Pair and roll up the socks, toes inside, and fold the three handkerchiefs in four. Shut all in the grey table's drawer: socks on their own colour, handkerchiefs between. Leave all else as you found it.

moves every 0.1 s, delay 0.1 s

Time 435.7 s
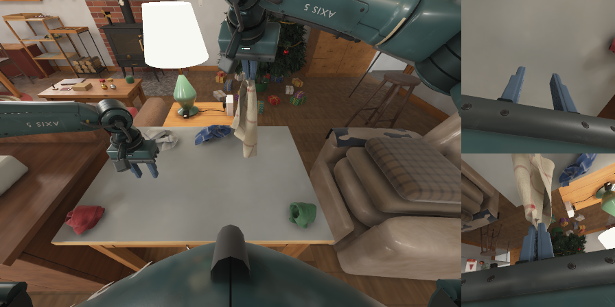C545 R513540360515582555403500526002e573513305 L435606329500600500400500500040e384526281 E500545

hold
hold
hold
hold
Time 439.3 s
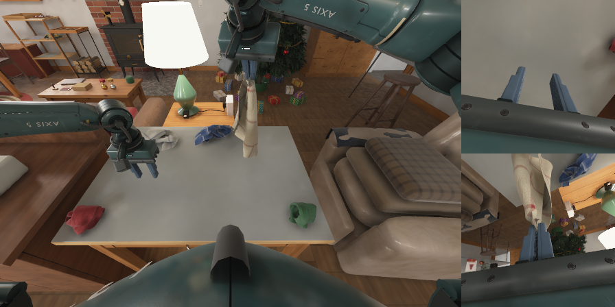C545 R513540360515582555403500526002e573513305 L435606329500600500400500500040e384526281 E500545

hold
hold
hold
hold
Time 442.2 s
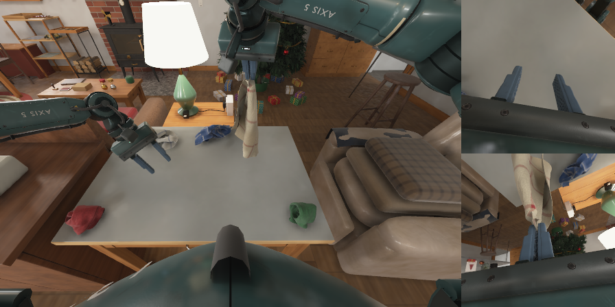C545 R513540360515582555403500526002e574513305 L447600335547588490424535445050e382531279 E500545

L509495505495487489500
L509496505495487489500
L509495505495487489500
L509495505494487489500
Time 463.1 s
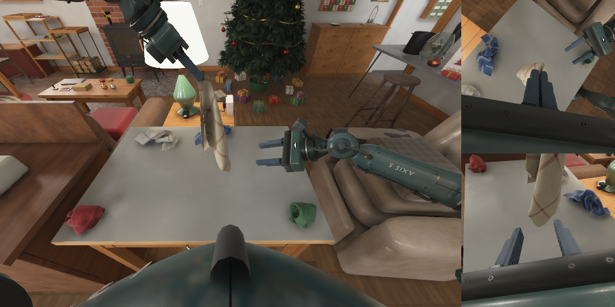C545 R522592341417545534523473593050e620564271 L481541357551582524543500410002e407492284 E500545

R499509499495507511500
R499508499495506511500
R498507499496505510500
R498508499496505509500
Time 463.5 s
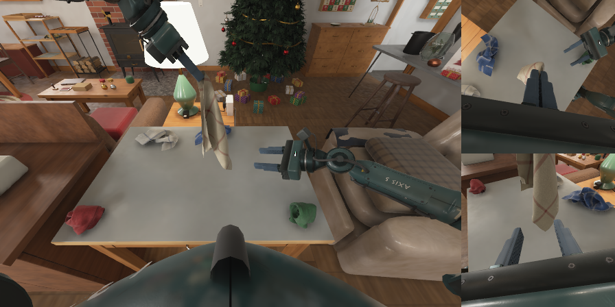C545 R521596341414534539536486592050e620569266 L481541357551582524543500410002e407492284 E500545

R499507499496505509500
R499506499497505508500
R499505499498504506500
R499503499498502504500
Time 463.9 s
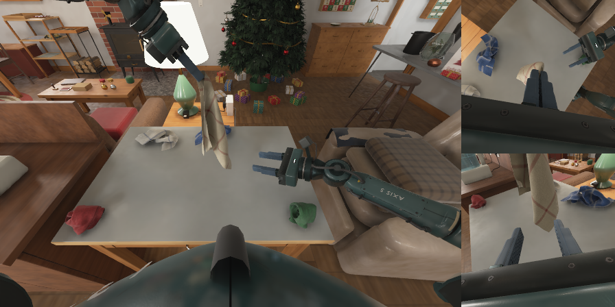C545 R521599341414525544544495590050e619575262 L481541357551582524543500410002e407492284 E500545

R500501500499501502500
hold
hold
hold
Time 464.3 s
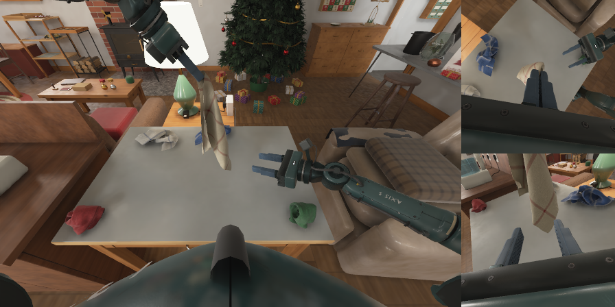C545 R521600341413523544545497589050e618577261 L481541357551582524543500410002e407492284 E500545

hold
R500502500499501502500
R500503499499502503500
R500502499499502502500
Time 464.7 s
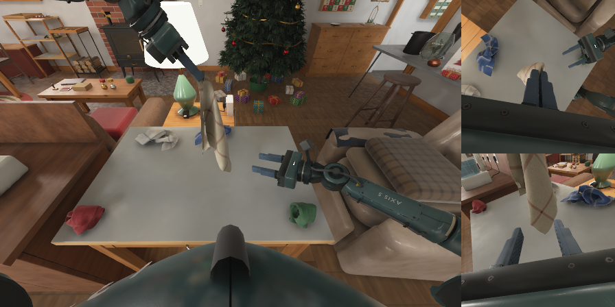C545 R521600341414522545546499589050e618578260 L481541357551582524543500410002e407492284 E500545

hold
hold
hold
hold
R493500499501503501493
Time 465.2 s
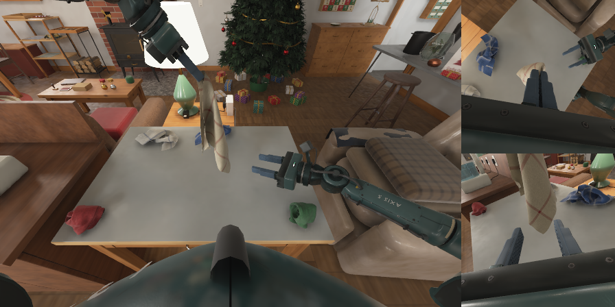C545 R521600340414521546547500588050e618579260 L481541357551582524543500410002e407492284 E500545

R486501498501506502500
R481500497502508503493
R479500496503509503500e499482524
R478500495503510503495e495482529
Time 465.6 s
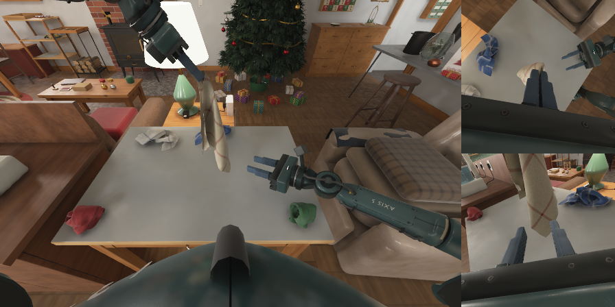C545 R515601340417518553554500584037e618577263 L481541357551582524543500410002e407492284 E500545

R477501495502512503500
R475503495502513503500
R474503495502513502500
R474502496503512502500
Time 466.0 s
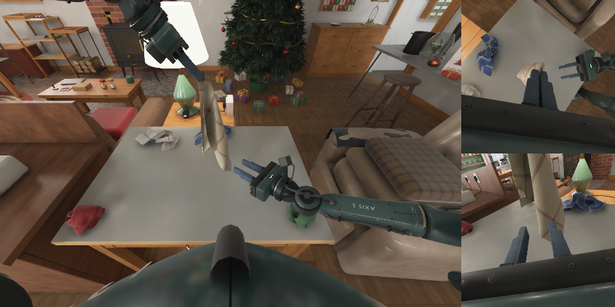C545 R505601337427512567567500574032e613574274 L481541357551582524543500410002e407492284 E500545

R475501497503512503500
R477501497502512503500
R480500498502511502500
R481500501502509501500
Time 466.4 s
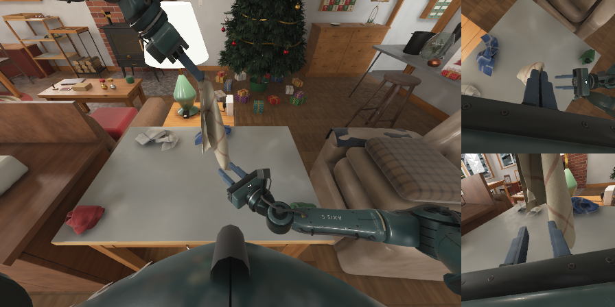C545 R494602336440507579580500561032e600585278 L481541357551582524543500410002e407492284 E500545

R482500504502509501500
R483499507502509501500
R484500509502509501500
R485500512501508501500
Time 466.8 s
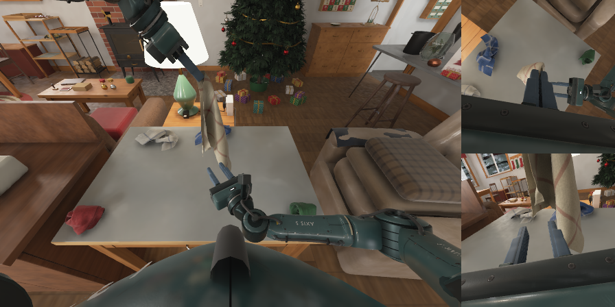C545 R486602337451503587587500549032e587592280 L481541357551582524543500410002e407492284 E500545

R486500513501507500500e474505507
R487500513501505500500e478502507
R489500513501503501500e482500505
R492500513500502501500e487499505
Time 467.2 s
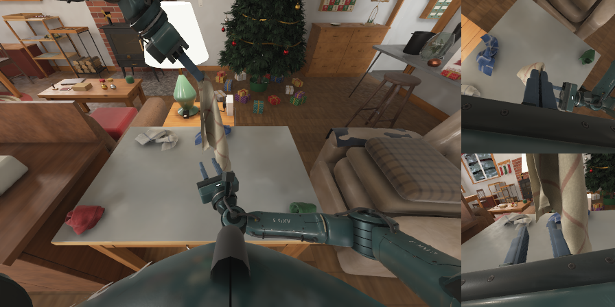C545 R480602343461501592592500539032e576595282 L481541357551582524543500410002e407492284 E500545

R493500513
R494500513
R494500514
R495500514
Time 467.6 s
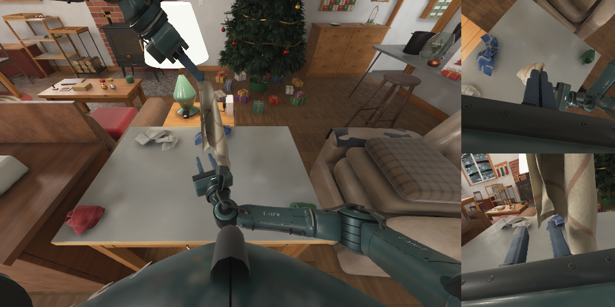C545 R476602349462501593593501538032e570594285 L481541357551582524543500410002e407492284 E500545

R496500513
R496500510
R497500508
hold
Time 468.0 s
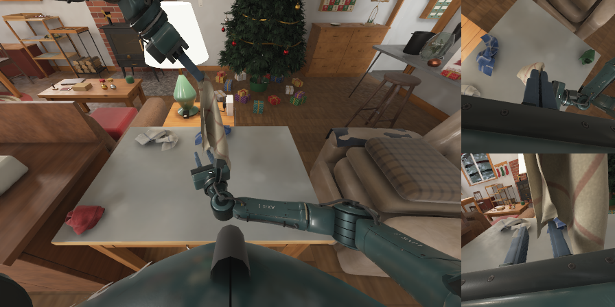C545 R475602354462501593593501538032e568593286 L481541357551582524543500410002e407492284 E500545

R500500501
R500500500
hold
R500500500500500499493
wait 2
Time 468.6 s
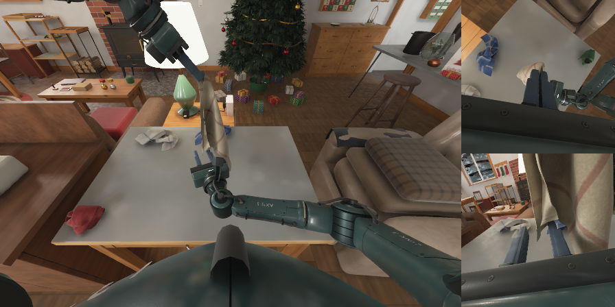C545 R474602355462501593593500538031e567593287 L481541357551582524543500410002e407492284 E500545

R500500500500500500493
hold
R500500500500500500493
hold
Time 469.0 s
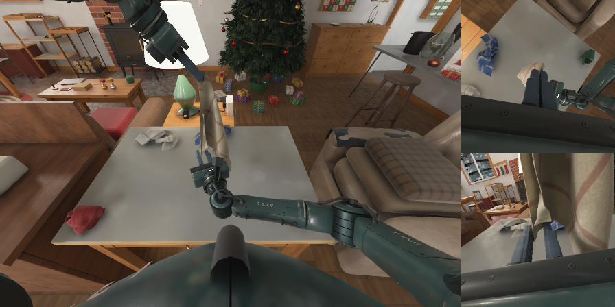C545 R474602355462501593593500538018e568593287 L481541357551582524543500410002e407492284 E500545

R500500500500500500496
hold
R500500500500500500497
hold
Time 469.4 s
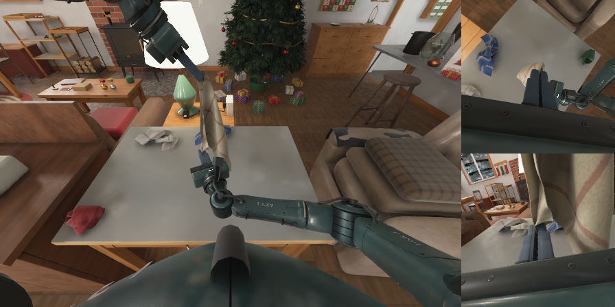C545 R474602355462501593593500538002e568593287 L481541357551582524543500410002e407492284 E500545

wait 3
R500500500500500500504
R501500499500499500500 L500500500500499500500
R504499497500495500500 L500501499499495502500
R507498494500492500500 L500501498498492503500e502496498
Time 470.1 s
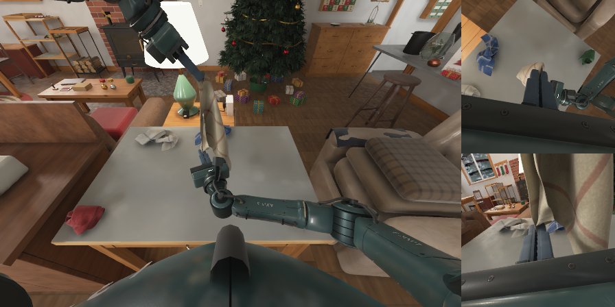C545 R474602355462502592592500538002e568593287 L481541357551582525544500410002e407492284 E500545

R508497493500490500500 L500501497498489504500e501497498
R508497492500489500500 L498502497498488504500
R509498491500487500500 L499501497497487504500e506493497
R510497490500486500500 L500501497497486504500
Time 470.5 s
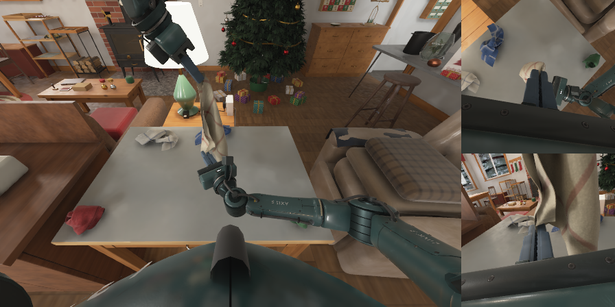C545 R478601352449502586586500551002e578590287 L481542356543586529557500418002e409489282 E500545

R511496490499486500500 L500502497496485504500e510493499
R511496490499485500500 L499502497496485504500e509495501
R511496489500485500500 L499502496495484504500e510496502
R512496489500485500500 L499502496495484504500e512495501
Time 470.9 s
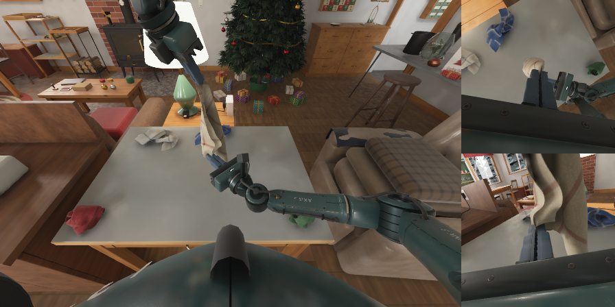C545 R482599348432502573573500568002e590584286 L481543354530590533573500432002e413486282 E500545

R512495489500485500500 L500502496495483504500e514494502
R511495491500487500500 L499502496495484504500e512496503
R508497492499490500500 L500502496495488503500e508500504
R503496492499491501500e501522476 L500502497496491501500
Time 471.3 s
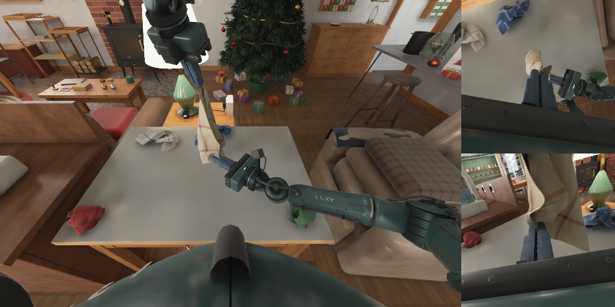C545 R488597343417503556556500583002e600583279 L480544352516594531589501454002e418485284 E500545

R504496494500493500500e490539462 L499502498497491501500
R510499495500494499500e488538460 L499502497496489502500
R514498494500492499500 L500502495494487502500
R514494493500491499500 L501503495493485502500
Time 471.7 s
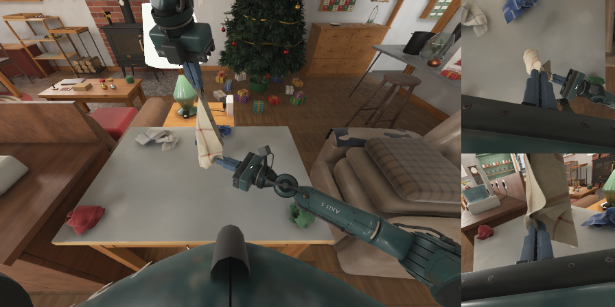C545 R491596340411504546546500589002e597596265 L480545351509596527595500468002e423483284 E500545

R513494493500491499500 L500503495493485502500e509504507
R514494493499492498500 L500504494493485501500e505506508
R515494494498492496500 L500504493493484500500
R515493494498492495500 L500504492492484500500
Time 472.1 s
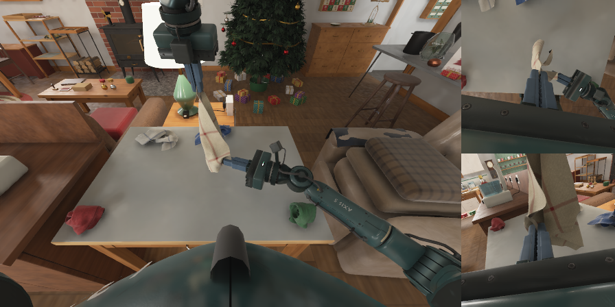C545 R498594337406507534534500594002e602594264 L480546349502598518600500491002e426484286 E500545

R516493494498492494500 L500504492492484500500
R516492494498492493500 L500505492492484500500
R517492494498492492500 L500505492492485499500e501508507
R517492495498493491500 L500505491492485498500e497510508
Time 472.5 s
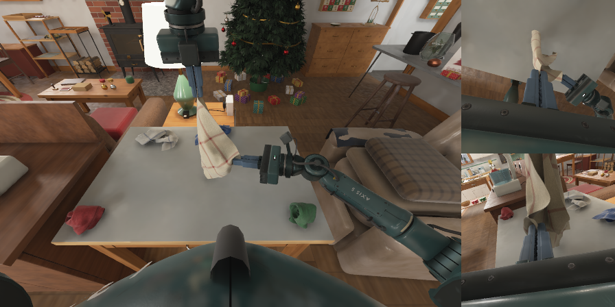C545 R504591334404515524524500597002e607588265 L480548345499600508599500512002e429485288 E500545

R516492495498493491500 L500505491492484498500
R516492495498494490500 L500504491492484498500
R517492494498494490500 L500505490492484497500
R517492495499494489500 L500505491492484496500
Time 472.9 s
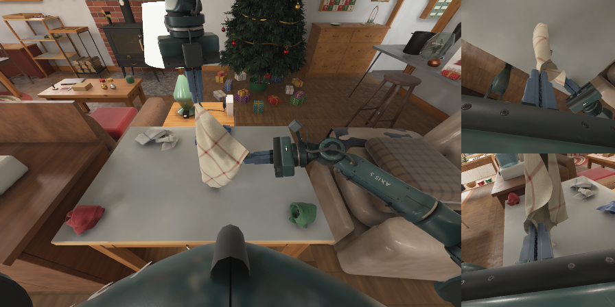C545 R511587332405529514515500599002e613579268 L480550342502600496594500535002e428488290 E500545

R515491495499495489500 L500505491493485496500
R515491495499496489500 L500505491493485496500e487508503
R515492495499496489500 L500505491494486496500e485509503
R513492496499496489500 L499505492494486496500
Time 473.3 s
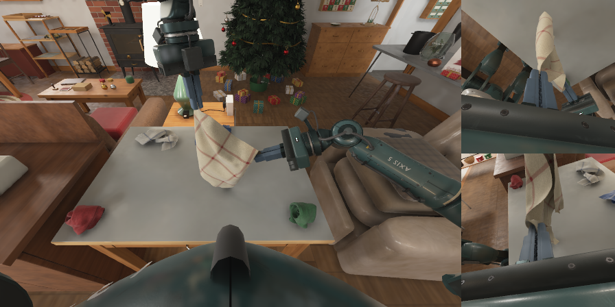C545 R518584330411545507507500600002e617571271 L480552338510599486583500556002e424490291 E500545

R512492496499497490500 L500504492495486496500
R511491496500498490500 L500504492495486495500
R510490496500499489500 L500504492496487495500
R511490496500499488500 L500504492496487495500
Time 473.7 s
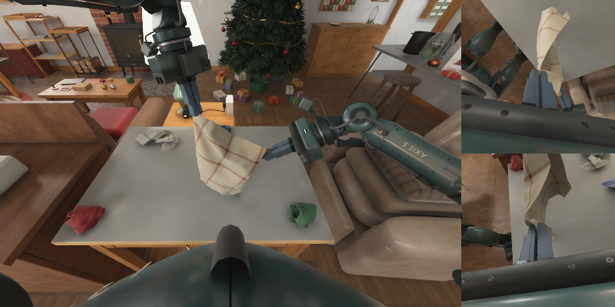C545 R523580328419558502503500600002e618565273 L480554334519596481569500572002e418492290 E500545

R511490496499499487500 L500504492496486495500
R511490496499499487500 L500504491496486495500
R510489496500499486500 L499505491497486495500e479508495
R510489496500499485500 L500505492497486494500e478510494
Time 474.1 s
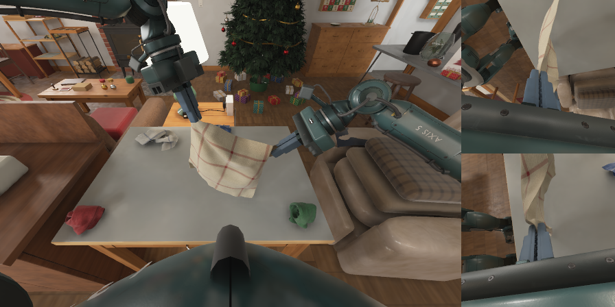C545 R528576326431573501502500600002e618559276 L480556330531593481552500585002e412492287 E500545

R509489496499499485500 L500505492497486494500e481506492
R509489497500499486500 L500504492498486494500
R509489497500499486500e493482513 L500504492498487495500
R508490496500499486500e493480513 L499504492498488495500e484505491
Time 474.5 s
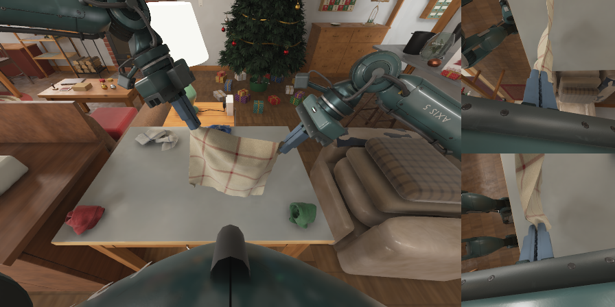C545 R533571324449586501501500600002e616552282 L480558327542589485533500594002e403495284 E500545

R508490497500500486500 L499504493499488495500e481510491
R508491497500500487500 L500504493499489495500e483509491
R507491497499499487500 L500503494499490495500e487505491
R506492498499499489500 L500503495499491496500e488503491
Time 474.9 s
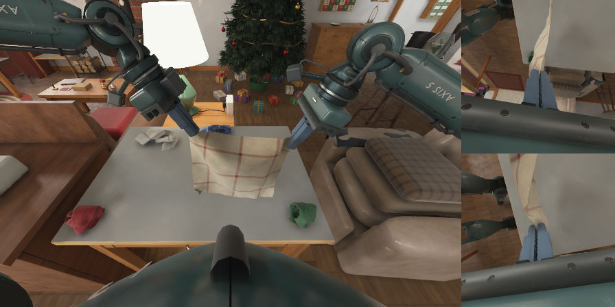C545 R537566323470596500501500600002e612543288 L480560323552585492514500599002e395498279 E500545

R505493498500500491500e494486507 L500503495500492497500e489505493
R505495498500500492500e496485504 L500502495500493497500e490506494
R504495498500499493500e497486503 L500502496500494497500e491506495
R503497499500500496500e498491502 L500501498500496498500e495504497
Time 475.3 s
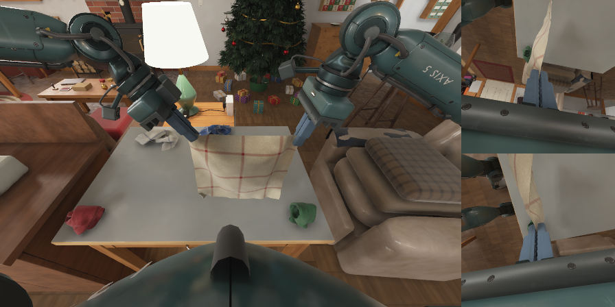C545 R539564322483598500500500600002e610539290 L480561321557582498503500600002e391500277 E500545

R501499500
R500500500500500500500
R500500500
hold
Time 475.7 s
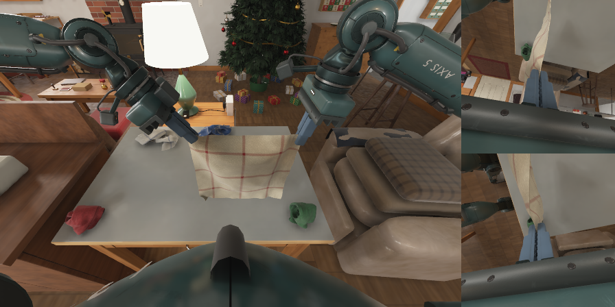C545 R539563322486599500500500600002e609537291 L480561320558581500500500600002e390501276 E500545

hold
hold
hold
hold
